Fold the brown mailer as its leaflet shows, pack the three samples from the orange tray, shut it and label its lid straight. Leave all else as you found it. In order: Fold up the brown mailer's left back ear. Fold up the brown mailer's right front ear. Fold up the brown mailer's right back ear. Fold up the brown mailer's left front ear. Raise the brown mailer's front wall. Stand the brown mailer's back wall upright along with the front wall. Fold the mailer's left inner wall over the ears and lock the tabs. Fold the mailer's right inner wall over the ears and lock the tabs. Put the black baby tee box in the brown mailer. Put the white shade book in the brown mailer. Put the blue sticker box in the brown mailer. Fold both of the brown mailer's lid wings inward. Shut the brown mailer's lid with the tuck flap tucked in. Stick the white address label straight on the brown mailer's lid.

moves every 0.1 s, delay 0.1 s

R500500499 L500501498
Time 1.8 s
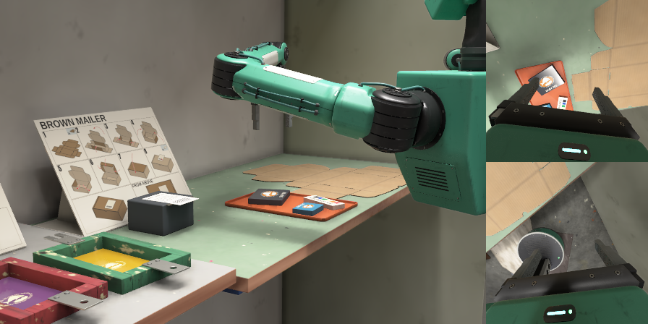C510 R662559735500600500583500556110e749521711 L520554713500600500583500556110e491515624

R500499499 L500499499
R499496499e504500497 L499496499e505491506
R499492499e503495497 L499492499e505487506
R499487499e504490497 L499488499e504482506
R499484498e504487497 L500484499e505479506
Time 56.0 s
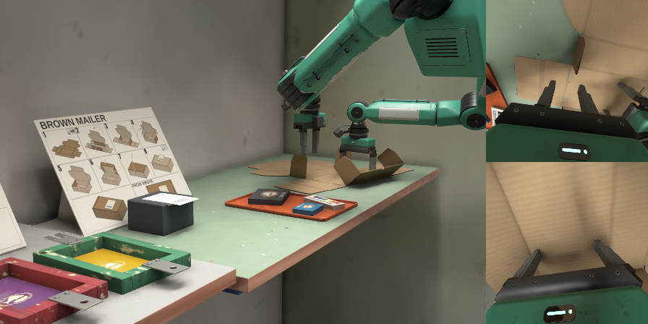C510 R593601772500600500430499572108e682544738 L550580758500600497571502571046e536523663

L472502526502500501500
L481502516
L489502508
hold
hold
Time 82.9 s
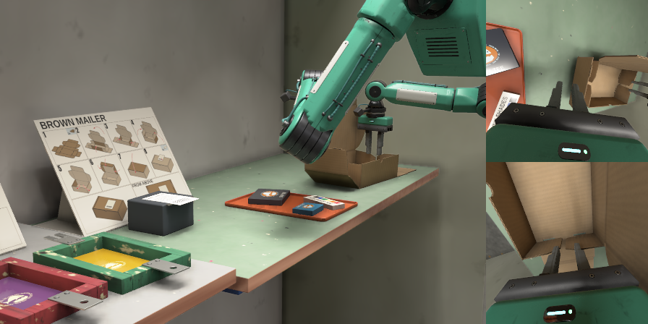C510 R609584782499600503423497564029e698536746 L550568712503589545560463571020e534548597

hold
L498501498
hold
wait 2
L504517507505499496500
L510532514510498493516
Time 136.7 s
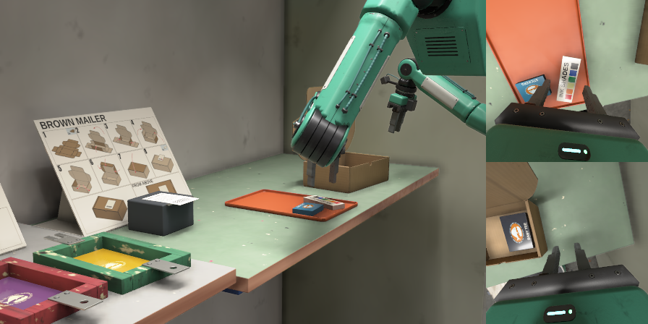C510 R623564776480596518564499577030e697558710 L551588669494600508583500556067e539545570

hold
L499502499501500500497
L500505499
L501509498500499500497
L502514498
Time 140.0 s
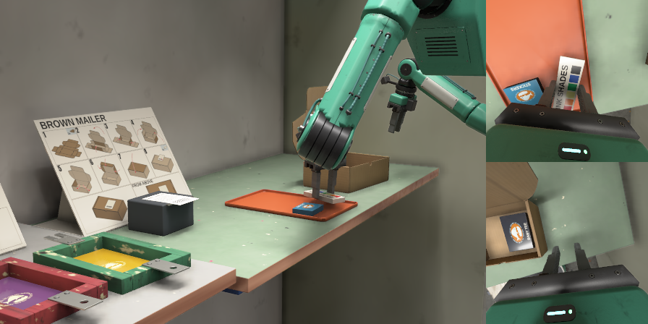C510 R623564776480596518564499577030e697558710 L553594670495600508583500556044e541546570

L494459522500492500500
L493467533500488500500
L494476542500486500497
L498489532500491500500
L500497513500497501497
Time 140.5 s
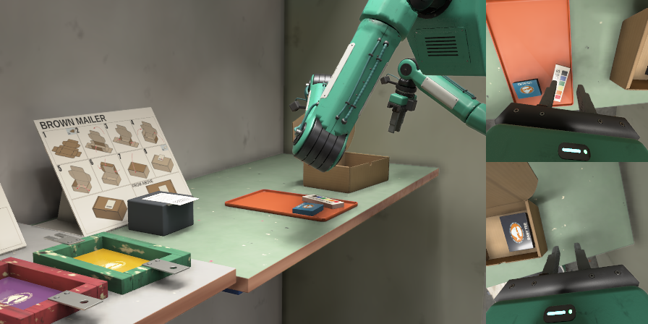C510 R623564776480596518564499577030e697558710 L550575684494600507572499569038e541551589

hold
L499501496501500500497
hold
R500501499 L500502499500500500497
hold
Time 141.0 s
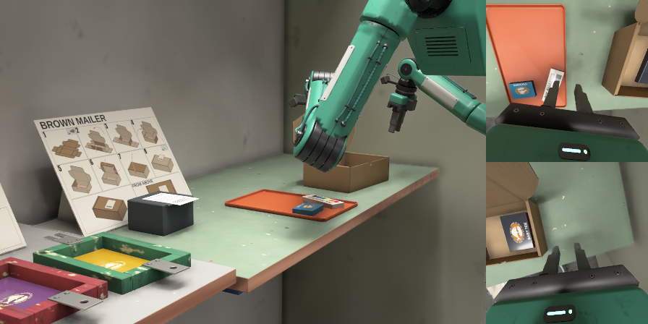C510 R623564776480596518564499577030e697558710 L550574687493599508570500571032e542552593

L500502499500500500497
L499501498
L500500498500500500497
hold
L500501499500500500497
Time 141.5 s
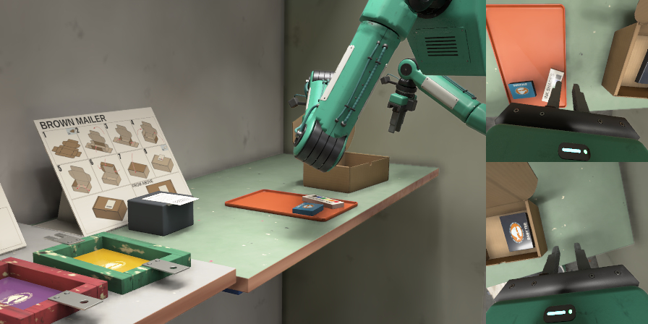C510 R623564776480596518564499577030e698558710 L550574687493599507570500571023e542552593

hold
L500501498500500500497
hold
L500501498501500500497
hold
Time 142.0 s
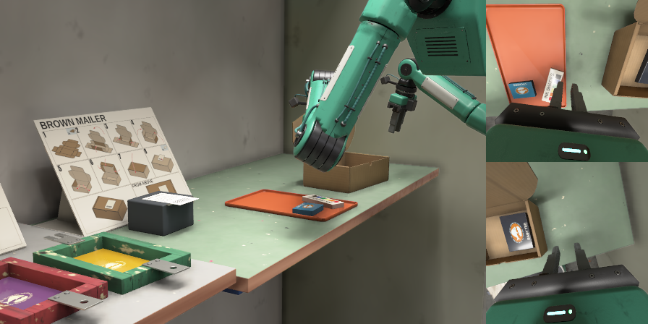C510 R623564776480596518564499577030e698558710 L550574688493599507570500571017e542552594

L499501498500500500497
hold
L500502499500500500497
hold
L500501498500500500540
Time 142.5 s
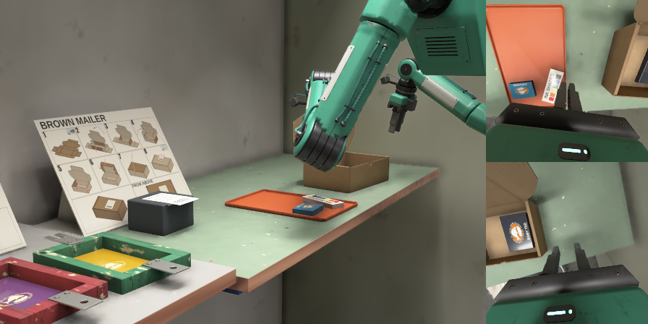C510 R623564776480596518564499577030e697558710 L550574688493599507570500571005e542552593

L500504494500501500540
L502508489500502500539
L505516479501504500500
L508524470501506499500
L509528464500507499500
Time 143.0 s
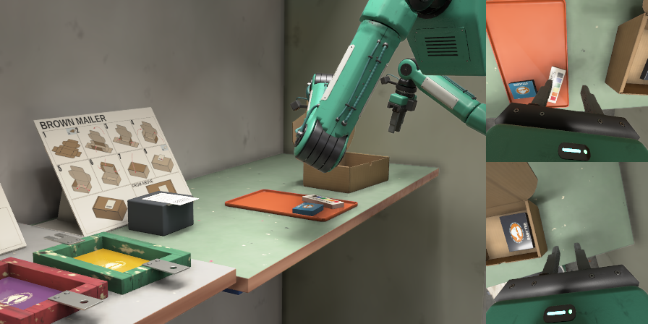C510 R623564776480596518564499577030e697558710 L552579682493599508573500568059e542551583

L509529463500507500500
R500500499 L508524470500506500500
L506517480500504500500
L502509489500502500500
L500504495
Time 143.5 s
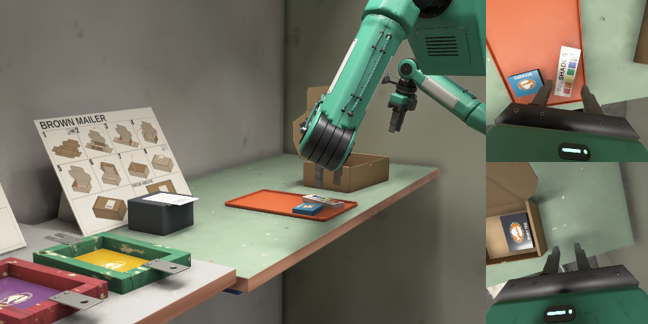C510 R623564776479596518564499577030e697557710 L556590668494599508580500560059e543547569

hold
hold
L496510502501500500497
L493518505
L494522505500500500497
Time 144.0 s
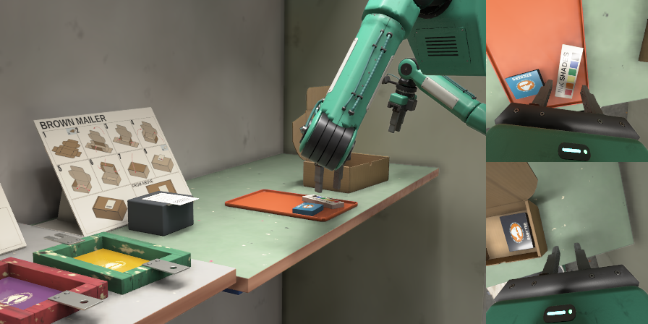C510 R623564776480596518564499577030e697557710 L555593668494599509580500560056e543547568

L496522503
L498518501
L499512499
hold
hold
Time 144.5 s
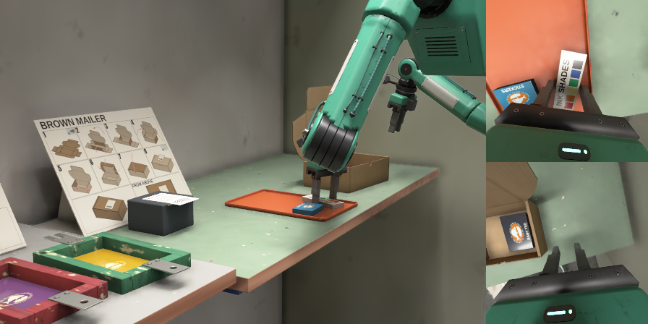C510 R623564776480596518564499577030e697557710 L553601670494599508580500560054e544548570

L500501499
L500501499501500500497
hold
L500501498500500500497
hold
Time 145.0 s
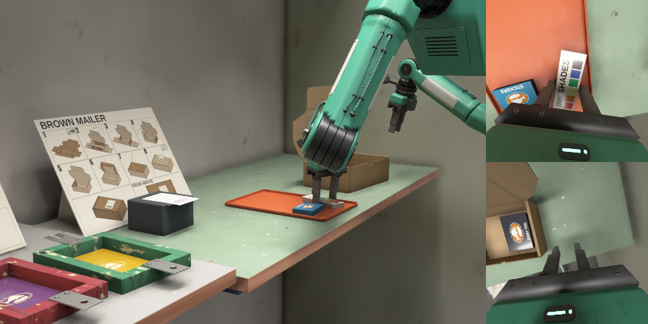C510 R623564776480596518564499577030e697557710 L553601670494599509580500560048e544548569

L500502498500500500497
hold
L499501498500500500497
L499501499
L499501499500500500497
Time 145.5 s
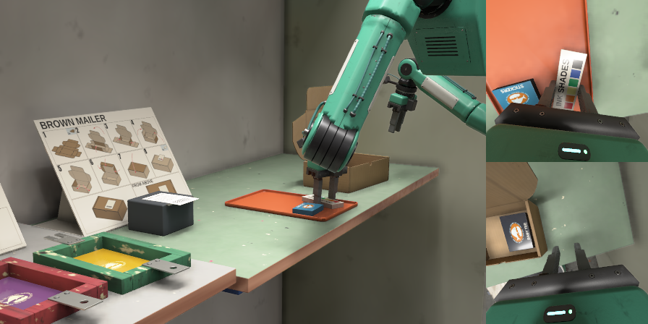C510 R623564776480596518564499577030e697557710 L553601670494599508580500559044e544548569

hold
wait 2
L500495498
L500486499500500500497
L499475500
L498465503500499500500
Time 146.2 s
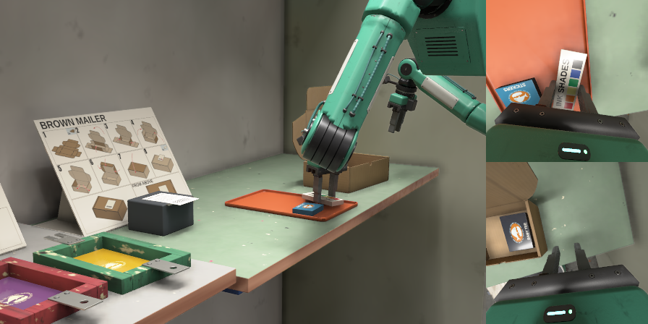C510 R623564776480596518564499577030e697557710 L553598670494599508580500559043e544548570

L496459511500496500500
L495459520500493500500
L494466532500491500500
L494474541500489500500e502512569
L500486546500490500500e506510572
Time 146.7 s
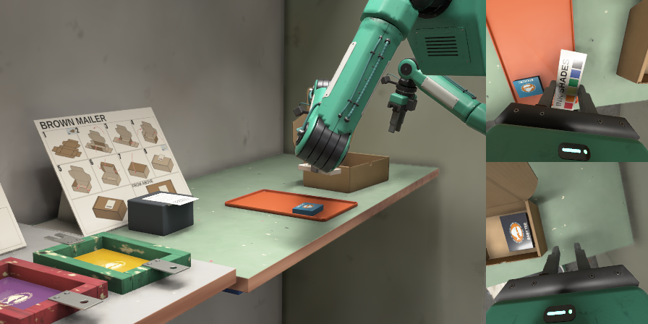C510 R623564776480596518564499577030e697557710 L551577681493599508573500568043e542552589

L507496549500492500500e510508571
L513503550501495500500
L516506551501497500500
L520506549501498500500
L524505547
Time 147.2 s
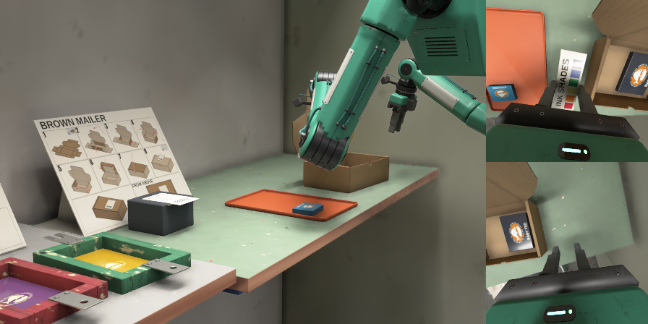C510 R623564776480596518564499577030e697558710 L557576709493600507565500576043e549554617

L528505543
L530507538
L526518530
L518530522
L510539512
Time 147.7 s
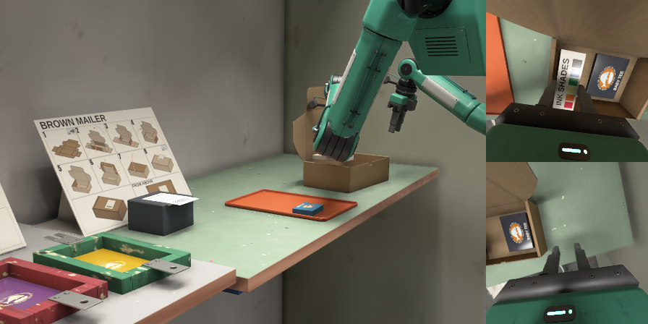C510 R623564776480596518564499577030e697558710 L570580728493599507565500576043e558553633

L504542505e508497512
L500537500
L499527498500499500500
L500516497
L500508498501500500514
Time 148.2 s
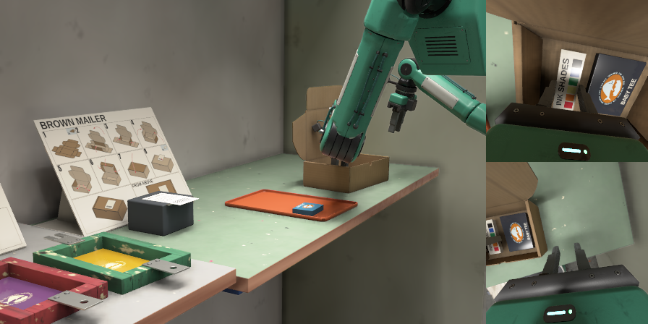C510 R623564776480596518564499577030e697557710 L572599733492599507564500576043e561554634

hold
L499502498
hold
hold
hold
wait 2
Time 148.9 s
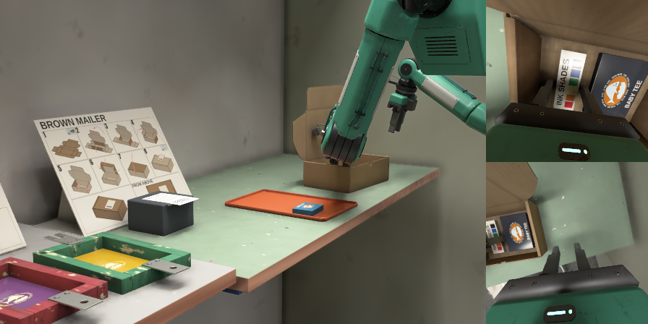C510 R623564776480596518564499577030e697557710 L573601732492599507564499576057e562554633

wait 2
L500492499
L500482498
L500468496
L499458492
L497455484
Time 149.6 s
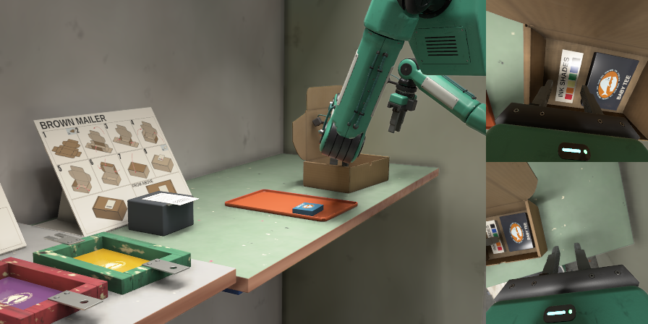C510 R623564776480596518564499577030e697557710 L573591732492599508564499576057e561554634

L494460474
L488472464499499500500
L481484457499498500500e485501483
L476493452499497500500e483501474
L472498450500497500500
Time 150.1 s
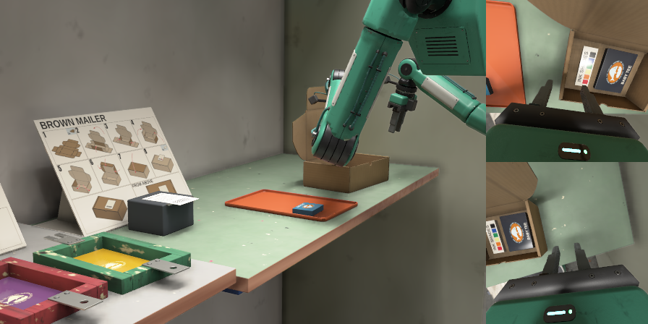C510 R623564776479596518564499577030e697558710 L565574713492599507563500578057e553555620

L472500450500497500500
L472500449499497500500
L473501449499497500500
L475502449500497500536
L478505448500496500500
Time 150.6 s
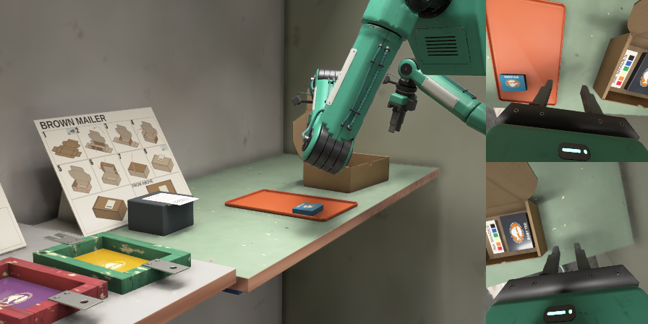C510 R623564776479596518564499577030e698557710 L552573689492599507559500581059e547555599

L481509446500495500500
L485513446500495500500
L487517447499494500500
L489522453499494500500
L491526460500495500500
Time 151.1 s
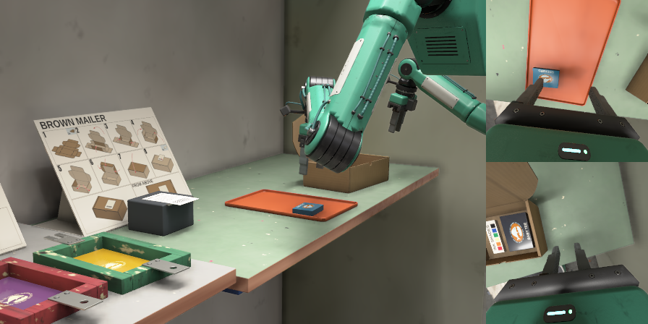C510 R623564776479596518564499577030e698557710 L543579662491599506551500586093e546548567

L494524472
L496519483500498500500
L498511492
hold
hold
